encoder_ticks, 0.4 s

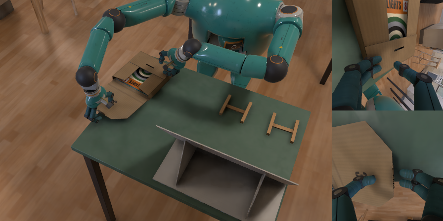R joints 117 67 -87 53 106 -94 29, 628 -375 13, -15 4 -99, 94 -29 -16, 46, tips 0 -32 130, 12 31 131, -12 31 131. L joints 124 29 -77 102 -75 52 -21, 341 -216 57, -26 -56 -79, -35 -70 62, 26, tips 0 22 145, 12 -21 147, -12 -21 146. Torso joints 306. Base. Camera 1352 143 1075, -59 -21 -78, -33 95 0
3384,2805,1062,2648,3257,982,2375,46,0,-32,130,12,31,131,-12,31,131,3463,2375,1172,3204,1194,2638,1814,26,0,22,145,12,-21,147,-12,-21,146,306,0,0,2048

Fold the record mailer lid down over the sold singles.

3404,2777,1023,2586,3321,903,2344,47,0,-32,130,12,31,131,-12,31,131,3458,2373,1167,3206,1191,2637,1814,43,0,22,145,12,-37,150,-12,-38,149,302,0,0,2048
